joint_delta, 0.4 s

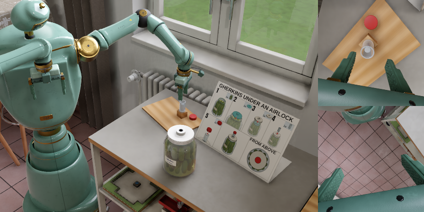R joints 117 5 -78 116 -106 115 -105, 283 34 323, 0 0 -100, 0 100 0, 110. L joints 50 116 -73 93 130 -72 -139, 232 669 150, 0 0 -100, 71 -71 0, 56. Torso joints 299. Base. Camera 1674 23 1177, -77 28 -57, 34 94 0

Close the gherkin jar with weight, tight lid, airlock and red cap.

L503490459491485541487500 B500500500
